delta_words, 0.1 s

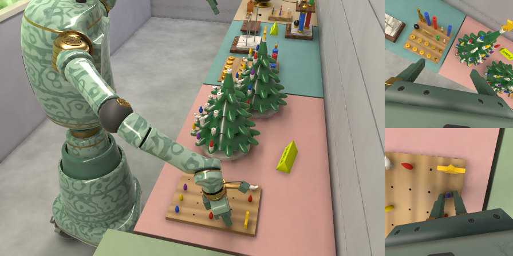R 102 869 724, 31 95 4, 9 1 -100, 22. L 100 497 1592, 50 87 -1, 0 -1 -100, 110. Base. Camera 901, 0 59 81, 100 1 0

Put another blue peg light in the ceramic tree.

R right 0 close 8 L right 0
